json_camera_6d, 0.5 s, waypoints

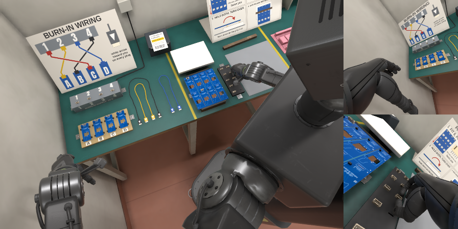R 314 -182 1069, 8 38 92, -33 -86 39, 5, tips 14 27 90, 15 52 92, 6 37 62, -8 34 55, -18 33 50. L -252 154 596, 9 41 91, 76 56 -33, 81, tips 13 10 103, 18 -89 104, 3 -90 105, -11 -90 102, -24 -88 86. Base. Camera 1738, -9 -41 -91
{"right": {"position": [0.314, -0.182, 1.069], "rotation": [-0.939, 0.338, -0.059, -0.333, -0.860, 0.386], "gripper": 0.005, "thumb": [0.014, 0.027, 0.090], "index": [0.015, 0.052, 0.092], "middle": [0.006, 0.037, 0.062], "ring": [-0.008, 0.034, 0.055], "little": [-0.018, 0.033, 0.050]}, "left": {"position": [-0.252, 0.154, 0.596], "rotation": [0.647, -0.717, 0.258, 0.757, 0.564, -0.331], "gripper": 0.081, "thumb": [0.013, 0.010, 0.103], "index": [0.018, -0.089, 0.104], "middle": [0.003, -0.090, 0.105], "ring": [-0.011, -0.090, 0.102], "little": [-0.024, -0.088, 0.086]}, "base": [0.000, 0.000, 0.000]}

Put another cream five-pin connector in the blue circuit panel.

{"right": {"position": [0.313, -0.180, 1.074], "rotation": [-0.939, 0.340, -0.050, -0.332, -0.864, 0.378], "gripper": 0.000, "thumb": [0.014, 0.031, 0.090], "index": [0.015, 0.047, 0.091], "middle": [0.006, 0.037, 0.061], "ring": [-0.008, 0.034, 0.054], "little": [-0.017, 0.032, 0.049]}, "left": {"position": [-0.253, 0.154, 0.596], "rotation": [0.648, -0.717, 0.258, 0.757, 0.564, -0.330], "gripper": 0.081, "thumb": [0.013, 0.010, 0.103], "index": [0.018, -0.089, 0.104], "middle": [0.003, -0.090, 0.105], "ring": [-0.011, -0.090, 0.102], "little": [-0.024, -0.088, 0.086]}, "base": [-0.001, 0.000, -0.001]}
